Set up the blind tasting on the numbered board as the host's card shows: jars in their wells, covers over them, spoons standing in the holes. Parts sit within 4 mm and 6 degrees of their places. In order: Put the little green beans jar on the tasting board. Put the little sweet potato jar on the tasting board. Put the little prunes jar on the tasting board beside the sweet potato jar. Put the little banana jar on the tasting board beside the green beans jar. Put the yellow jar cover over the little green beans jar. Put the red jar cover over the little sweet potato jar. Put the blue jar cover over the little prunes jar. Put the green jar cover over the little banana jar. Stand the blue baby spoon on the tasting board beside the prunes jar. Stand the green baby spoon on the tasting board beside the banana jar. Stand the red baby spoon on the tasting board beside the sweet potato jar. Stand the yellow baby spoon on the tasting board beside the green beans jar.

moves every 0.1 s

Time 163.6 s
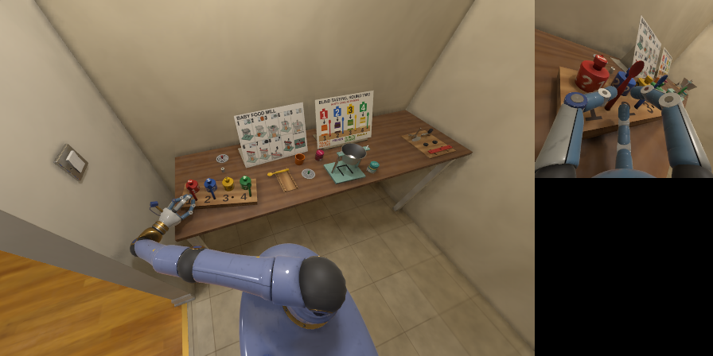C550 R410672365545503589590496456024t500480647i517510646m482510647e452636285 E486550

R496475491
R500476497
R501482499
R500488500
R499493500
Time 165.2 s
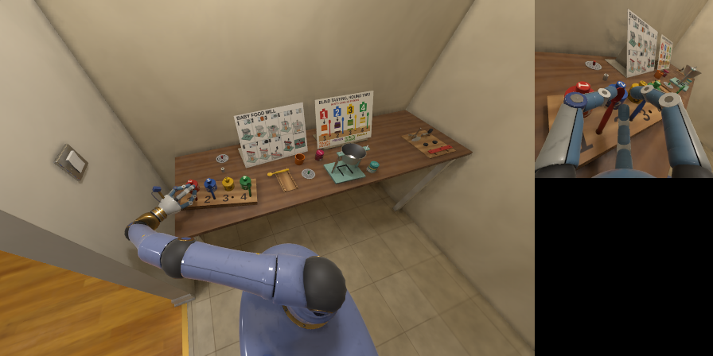C550 R416662373551514585583516447025t500479647i517510646m482510647e449618285 E486550

R537497542502515530500
R545496546503519536500e511461538
R549495545505523540500e518455542
R554493543508528544500e525451541
R557492539511533546500e531451539
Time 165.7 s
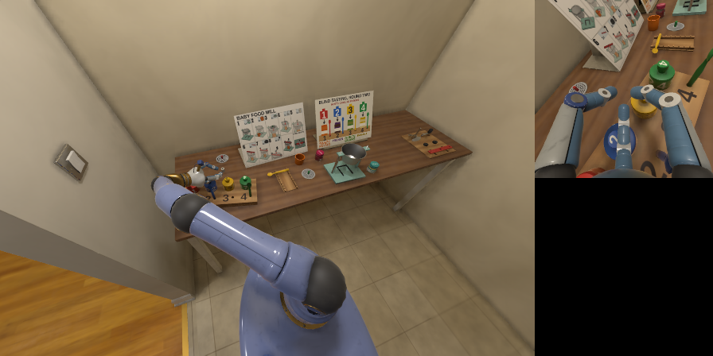C550 R444660397560549563522566428024t500480647i517510646m483510647e457597304 E486550

R558490534514537548500e539448538
R558486529516541549500e546445533
R555481522516544547500e551447526
R553477517517547546500e555449519
R550474514518548545500e557452511
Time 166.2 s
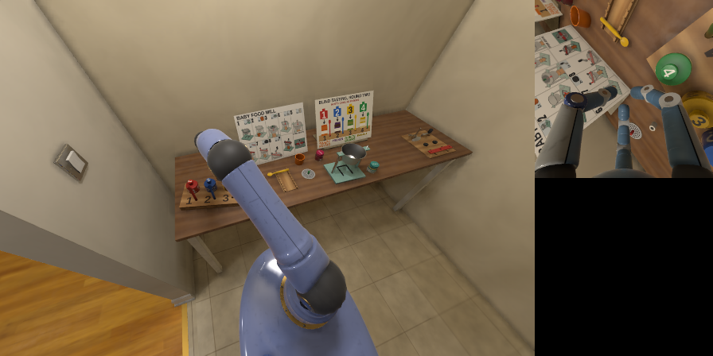C550 R474652410540582541416551480024t500480647i517510646m483510647e482568320 E486550

R545470510517548542500e556456502
R542467506515548540500e554460495
R539467502514545537500e549464488
R536467500513542533500e544469483
R532468499511538530500e538475481
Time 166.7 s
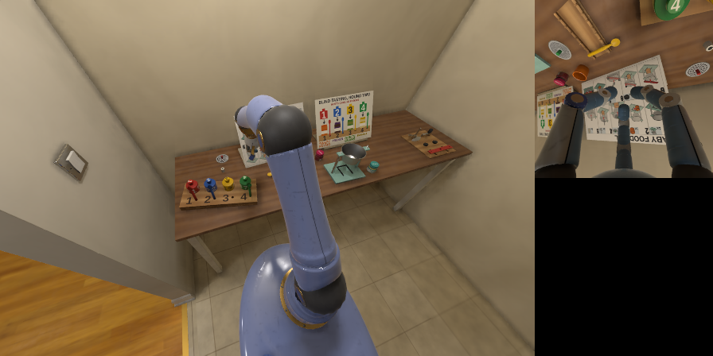C550 R495634413512589544424479562024t500480647i517510646m483510647e510547316 E486550

R527471498509533526500e531479480
R522475497508527522500e524484481
R518479496507522518500e518488482
R514484497505517513500e513491486
R509490498502510508500
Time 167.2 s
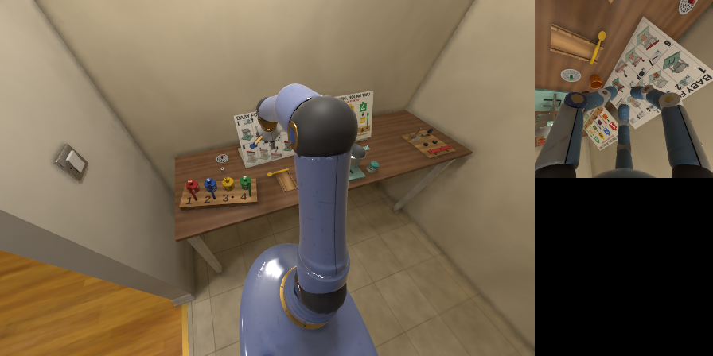C550 R505622411502585553469450581024t500480647i517510646m483510647e522539306 E486550

R504497499501504503500
R501499500500501501500
hold
hold
hold
